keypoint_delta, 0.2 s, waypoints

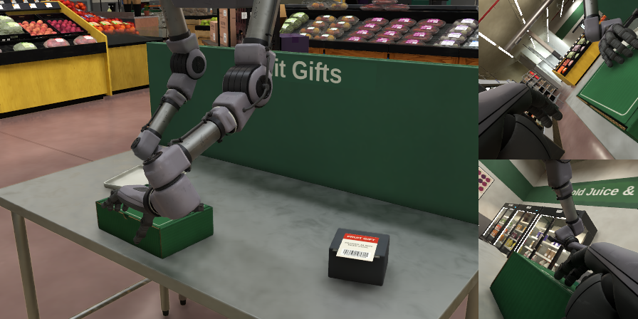R -192 566 1363, 21 70 -68, 7 -71 -70, 81, tips 16 -1 125, 25 95 125, 5 96 125, -15 94 122, -37 92 108. L -261 510 1121, -48 84 26, 47 50 -73, 81, tips 15 1 124, 25 -95 126, 5 -95 125, -15 -95 122, -37 -92 108. Base. Camera 1423, -1 31 95, 100 2 0

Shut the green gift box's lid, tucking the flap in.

R501507502499503504500497497t497499499i500500500m500499500r501488500l499502500 L508496489500499501500499501t500499500i500500500m500501500r500500500l500498499 B500500500
